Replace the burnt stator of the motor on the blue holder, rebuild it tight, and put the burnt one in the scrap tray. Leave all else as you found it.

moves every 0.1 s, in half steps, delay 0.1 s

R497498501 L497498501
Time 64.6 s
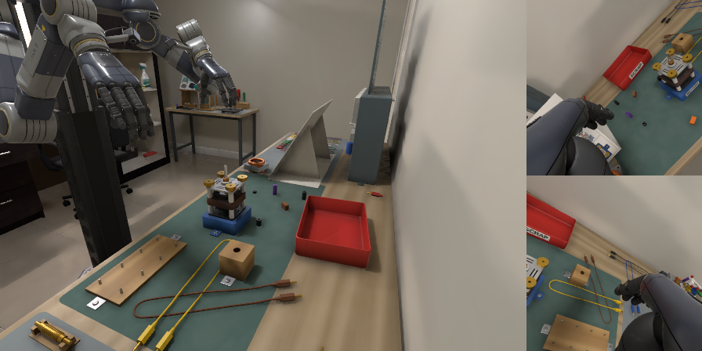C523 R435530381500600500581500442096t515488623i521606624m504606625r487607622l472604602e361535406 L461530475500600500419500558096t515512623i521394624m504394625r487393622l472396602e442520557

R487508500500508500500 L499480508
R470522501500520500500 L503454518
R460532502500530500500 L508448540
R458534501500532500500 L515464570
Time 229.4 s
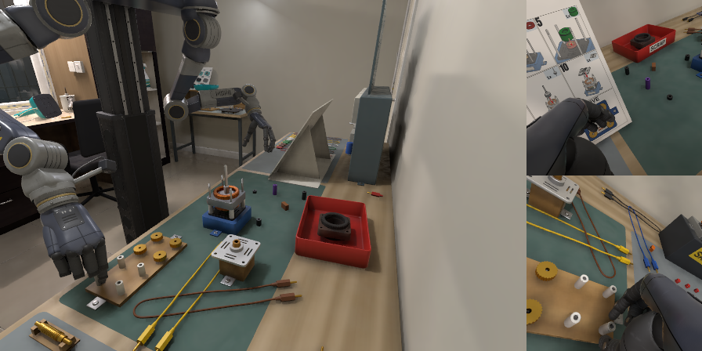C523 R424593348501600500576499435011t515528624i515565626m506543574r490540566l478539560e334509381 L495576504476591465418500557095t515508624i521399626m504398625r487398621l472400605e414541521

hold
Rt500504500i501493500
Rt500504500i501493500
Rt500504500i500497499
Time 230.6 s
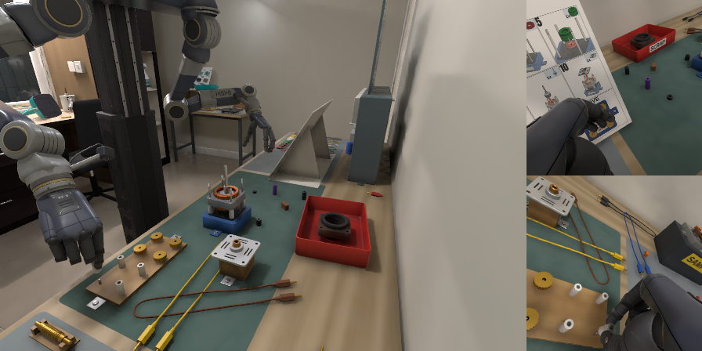C523 R425584349501600500576499435001t515534624i516556626m506543569r490540562l479540556e333504380 L494576504476591465418500557095t515508624i521399626m504398625r487398621l472400605e414541521

R552442565499502502500m500500497r500500497l500500498e520522490
R560454574
R565460578m500500497r500501497l500501498
R565460578500502500500
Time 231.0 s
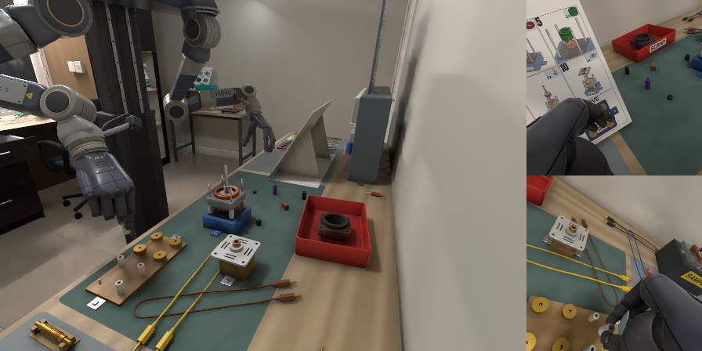C523 R436572363500600499575500434001t515534624i516556626m507544566r491540559l479540553e336508378 L495576504476591465418500557095t515508624i521399626m504398625r487398621l472400605e414541521

R563460577m500501498l500501498
R563460577m500501498r499501499l500501499e589556478
R563460577e605556481
R563462579500502500500e616560493
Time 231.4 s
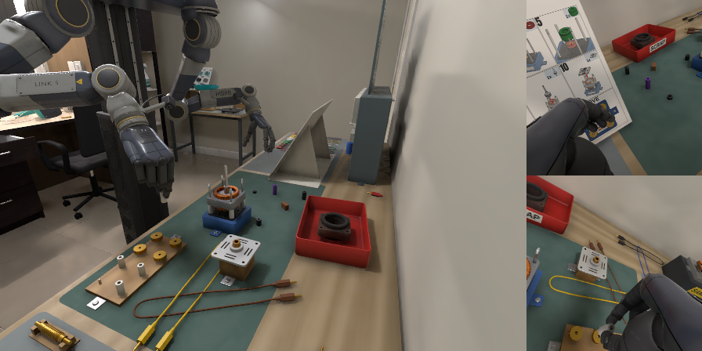C523 R450563380500600499574499433001t515534624i516556626m507545563r490541557l478541551e353521375 L495576504476591465418500557095t515508624i521399626m504398625r487398621l472400605e414541521

R565470580t502511497r500502499e622556508
R563478579e622546518
R553490572e603532521
R540498557500500500500e578520519
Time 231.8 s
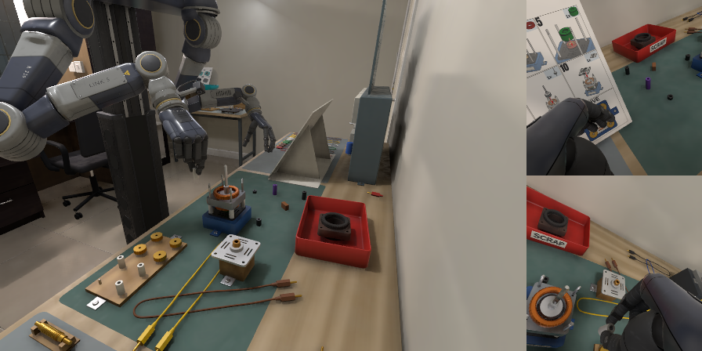C523 R464557397500600500574500432001t516534624i516556626m507545563r490543556l478541551e378533376 L495576504476591465418500557095t515508624i521399626m504398625r487398621l472400605e414541521

R521500532
R505498510
hold
hold
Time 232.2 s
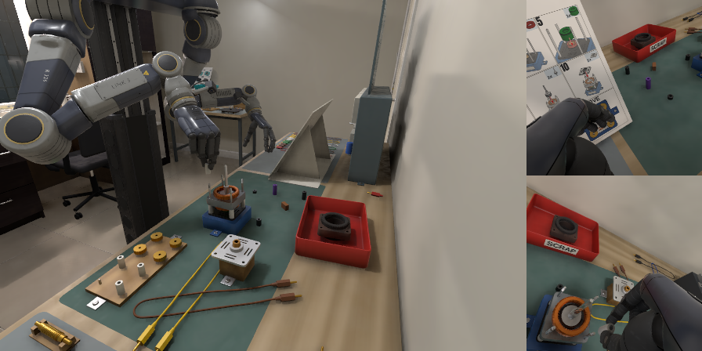C523 R468557402500600500573500432001t516534624i516556626m507545563r490543556l478541551e389536379 L495576505476591465418500557095t515508624i521399626m504398625r487398621l472400605e414541521

hold
R499500502
hold
R500500500
R498500499
hold
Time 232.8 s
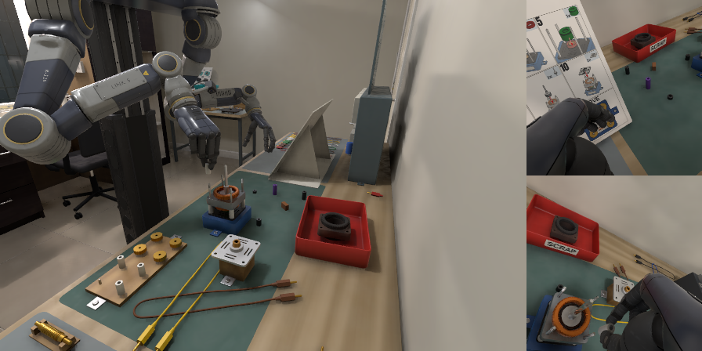C523 R468557402500600500573500432001t516534624i516556626m507545563r490543556l478541551e389536379 L495576504476591465418500557095t515508624i521399626m504398625r487398621l472400605e414541521

hold
hold
R499520502
R500540500
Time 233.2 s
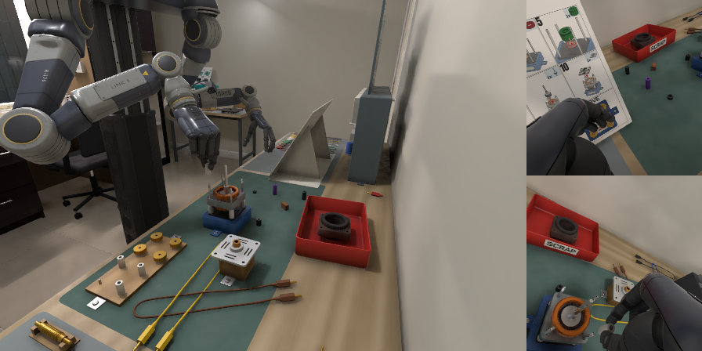C523 R468558402500600500574500432001t516534624i516556626m507545563r490543556l478541551e389536379 L495576504476591465418500557095t515508624i521399626m504398625r487398621l472400605e414541521

R498536499
R498524499
R497528501
R497538501
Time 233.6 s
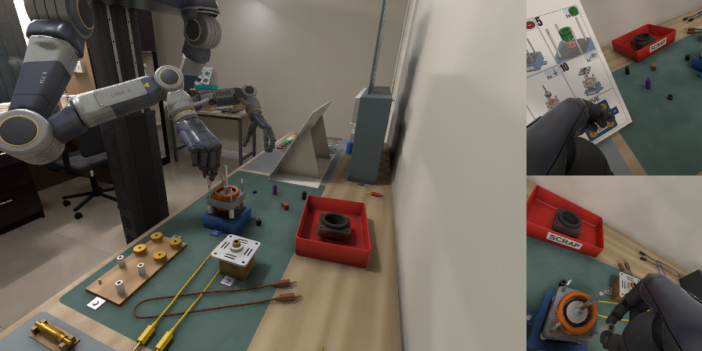C523 R468565402500600500574500432001t516534624i516556626m507545563r490543556l478541551e385537380 L495576504476591465418500557095t515508624i521399626m504398625r487398621l472400605e414541521

R499540502
R499534502
R497518501
hold
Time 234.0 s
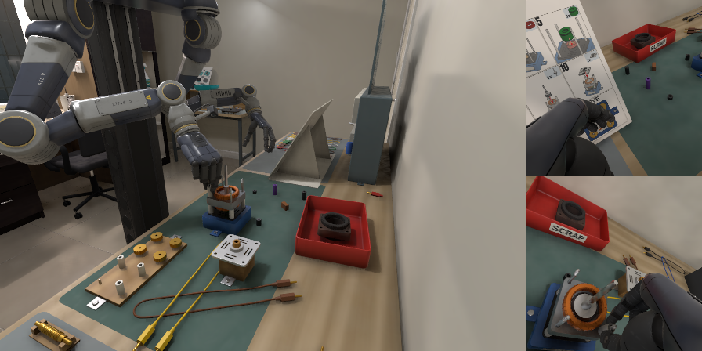C523 R468573402500600500573500432001t516534624i516556626m507545563r490543556l478541551e382537380 L495576504476591465418500557095t515508624i521399626m504398625r487398621l472400605e414541521

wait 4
R497498501
hold
hold
Rt500508498i502491497
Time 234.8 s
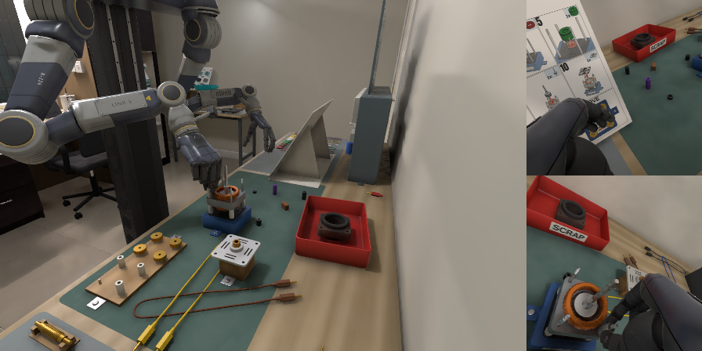C523 R468573402500600500574500432001t516534624i516556626m507545563r490543556l478541551e382537380 L495576504476591465418500557095t515508624i521399626m504398625r487398621l472400605e414541521

Rt500503499i501497499
Rt500499500i500501500
R497492501500502500500t500498500i499502500
R497460501t500497500i499503500e514498496
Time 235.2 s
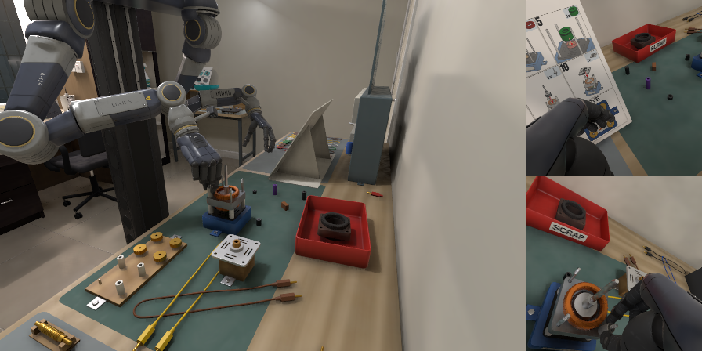C523 R468573402500600500573500432003t515533624i516558626m507545563r490543556l478541551e382537380 L495576504476591465418500557095t515508624i521399626m504398625r487398621l472400605e414541521

R496430494500498500500t500496500i499504500
R479444462500494500500t500495500i499508499m500501503r500498504l500499502
R460476430500490500500t500498500i499506499m500499504r500499503l501498505
R451500413500486500500t500499500m500499508r500498507l500499504
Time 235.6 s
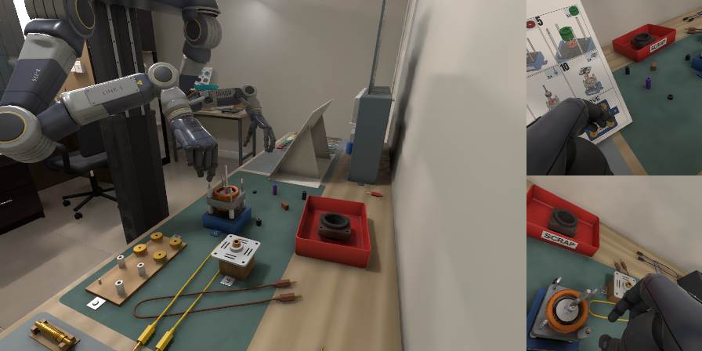C523 R464562394500600500576500435012t515528624i515565625m507545566r490542559l478540554e376533376 L495576505476590465418500557095t515508624i521399626m504398625r487398621l472400605e414541521

R449514412500484500500i500501500m500500505r500500504e393440472
R450524414500484500500m499501504r500500504l500500502e399436482
R451532417500486500500m499500502r500500502e410436492
R453534418500486500500i500499500m500500502r500500502
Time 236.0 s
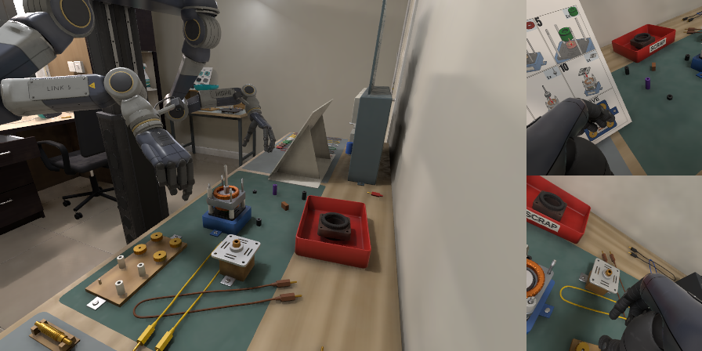C523 R455566377500600500582500443012t515528624i515566625m506544571r490541563l478540557e360523372 L494576504476591465418500557095t515508624i521399626m504398625r487398621l472400605e414541521

R454534416500486500500m500500502l500500502
R453534418500484500500m500500502r500500502
R453536418501484498500r500499501
R455536418501484498500r500499501l501500501
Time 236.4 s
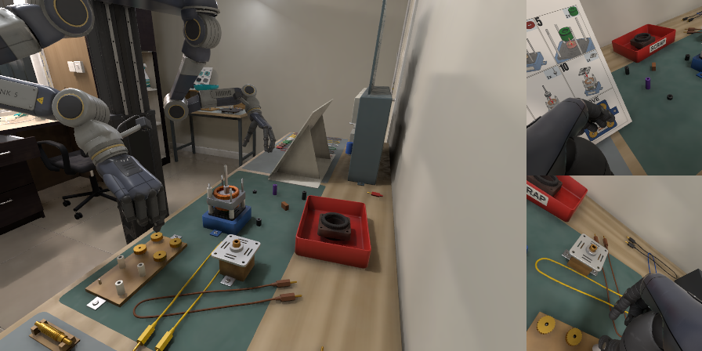C523 R445574359499600500588500453012t515528624i515566625m506544573r490541566l478540559e346509370 L495576504476591465418500557095t515508624i521399626m504398625r487398621l472400605e414541521

R458536423500484500500
R468546441500490500500l501499501
R481558462
R492558487
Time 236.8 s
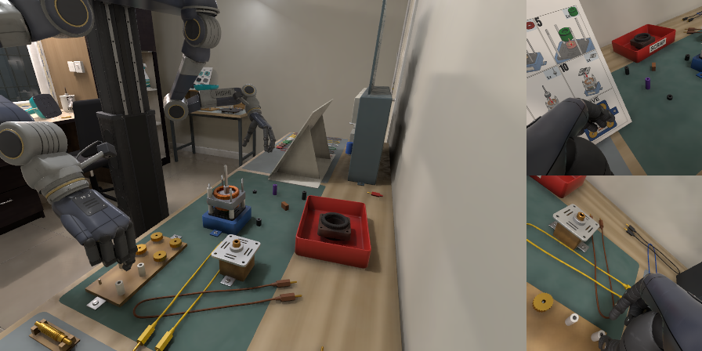C523 R437586343500600500592501461012t515528624i515566625m506544574r490540566l479539560e346496363 L495576504476591465418500557095t515508624i521399626m504398625r487398621l472400605e414541521

R498546499
R499526504
hold
hold
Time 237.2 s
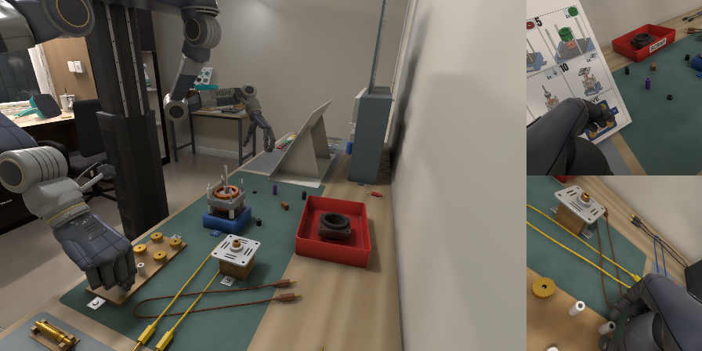C523 R436593342500600500592500461012t515528624i515566625m506544574r490540566l479539560e348500364 L495576504476591465418500557095t515508624i521399626m504398625r487398621l472400605e414541521

hold
hold
hold
R501498503
hold
R501498503
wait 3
Rt500505500i500495500
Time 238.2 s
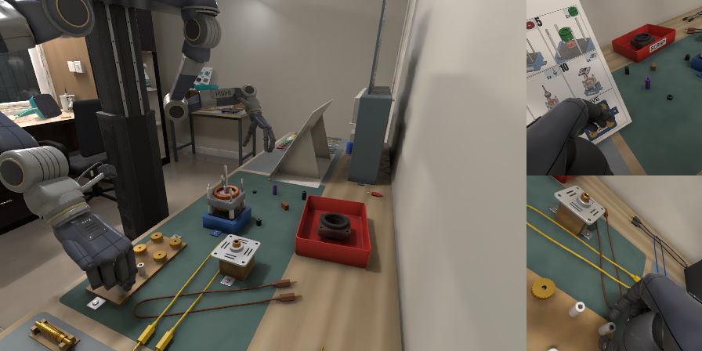C523 R437593342500600500592500461012t515528624i515566625m506544574r490540566l479539560e348500364 L495576504476591465418500557095t515508624i521399626m504398625r487398621l472400605e414541521

R498498499
Rt500505500i501494500
Rt500504500i501494500
Rt500504500i501495500
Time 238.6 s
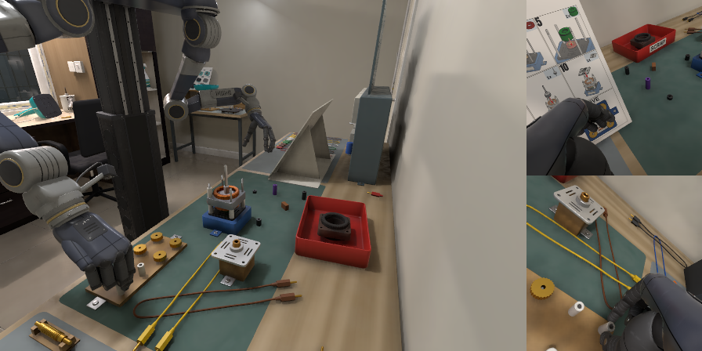C523 R437593342500600500592500461004t515533624i516560626m506544574r490540566l479539560e348500364 L495576504476591465418500557095t515508624i521399626m504398625r487398621l472400605e414541521

Rt500502500i500499500
Rt500504499i500495498l500500499
Rt501508497i501491496m500500498r500500497l500500498
Rt501511496i502488496m500500497l501500497
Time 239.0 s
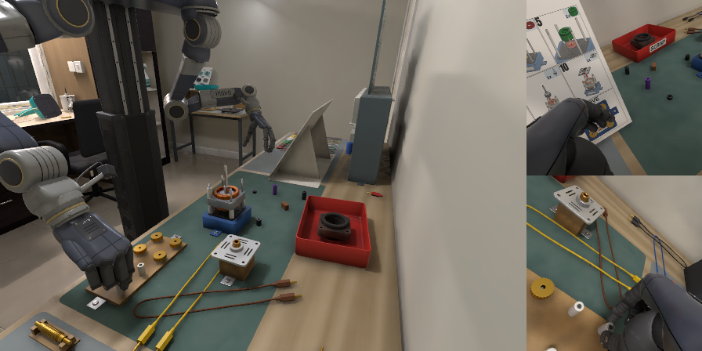C523 R437593342500600500592500461001t515534624i516557625m506544573r490540565l479539559e348500364 L495576504476591465418500557095t515508624i521399626m504398625r487398621l472400605e414541521

R499494504m500500497r500500497
R499466504m500500497r500500497l501500497e491474495
R502436507m500500497r500500497e488456492
R519424525500496500500m500500497r500500497l500500498
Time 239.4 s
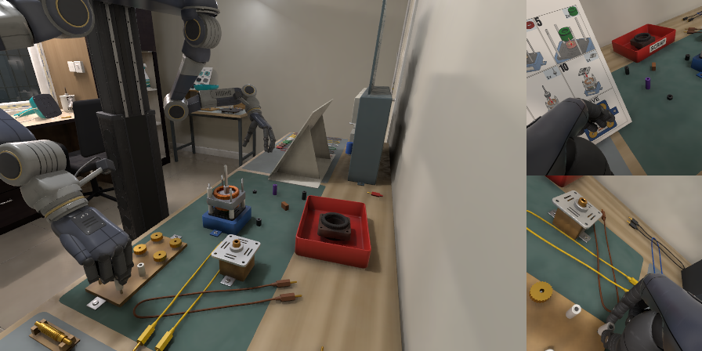C523 R437588342500600500592500461000t515535624i516557625m506544570r490540562l479539556e347498363 L495576504476591465418500557095t515508624i521399626m504398625r487398621l472400605e414541521

R539428548500490500500m500500497r500500497l500500498
R554440566500488500500
R563452573500486500500m500500497r500501498l500501498
R566458576500486500500
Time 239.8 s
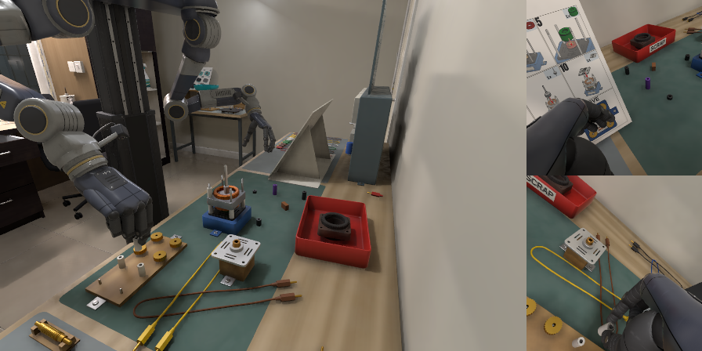C523 R446574353500600500595500467000t515535624i516557625m506544567r491540559l479539553e347493362 L495576504476591465418500557095t515508624i521399626m504398625r487398621l472400605e414541521

R565458578500486500500t502510497m500500497r499501498e550514476
R563458577500484500500e559508473
R563458577500484500500m500501498r500501499l500501499e567508473
R565458578500484500500e576508474
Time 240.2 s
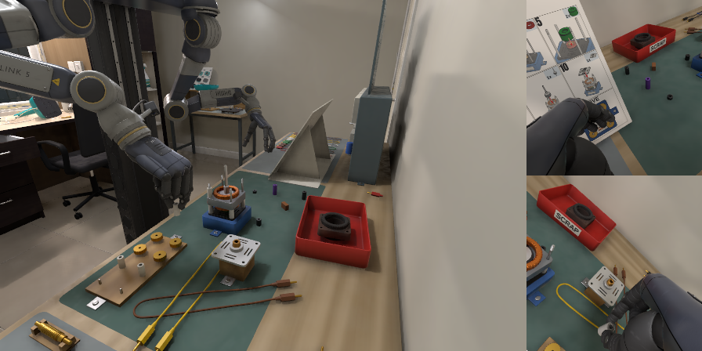C523 R460565370500600500598500479001t515535624i516557625m506545564r490541557l479540552e358497357 L495576504476591465418500557095t515508624i521399626m504398625r487398621l472400605e414541521

R565462580501482498500e583504476
R567472580501484498500r499501499l500501499e592510483
R565482580500488500500e597516492
R555490570500492500500e587516499
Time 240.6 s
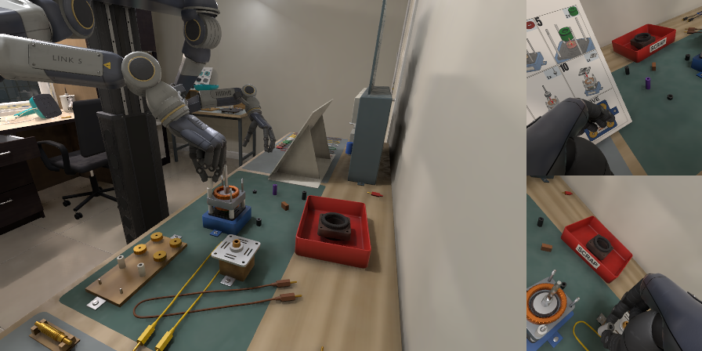C523 R475558387500600500600500490001t515535624i516557625m506546563r490542556l478541551e376498352 L495576504476591465418500557095t515508624i521399626m504398625r487398621l472400605e414541521

R543496554501492498500
R524498531
hold
hold
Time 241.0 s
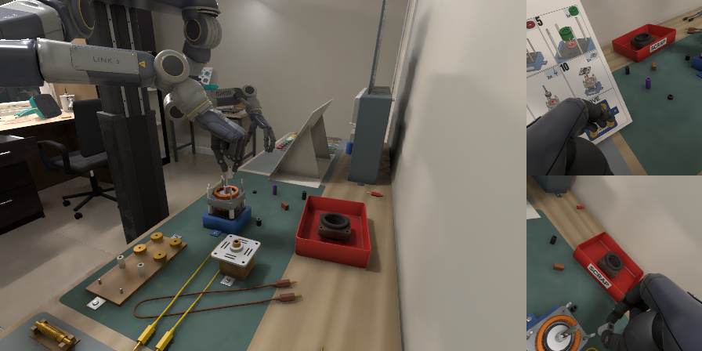C523 R482557397500600501600500495001t515535624i516557625m506546563r490542556l478542551e391501353 L495576504476591465418500557095t515508624i521399626m504398625r487398621l472400605e414541521

R498500499
R499504502
R500522500
R501538498t503511497r500501500
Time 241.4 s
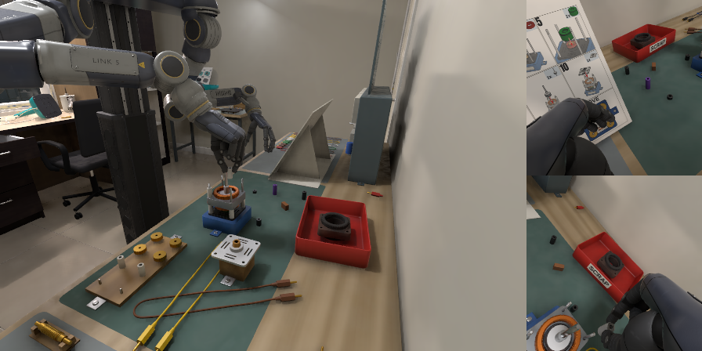C523 R482558396500600501600500495001t515535624i516557625m506546563r490542556l478542551e391501353 L495576504476591465418500557095t515508624i521399626m504398625r487398621l472400605e414541521

R498534499
R498524499498500499500
R497528501
R497538501
